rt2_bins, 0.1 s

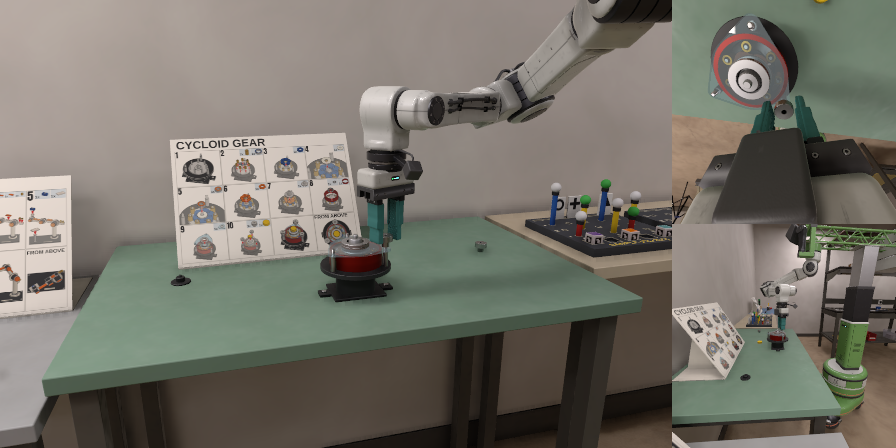R 562 266 119, 0 0 -100, 35 -94 0, 32. Base. Camera -262 557 389, 93 -22 -28, -24 -97 -1

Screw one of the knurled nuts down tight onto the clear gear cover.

0 128 128 129 129 129 171 168 128 128 128
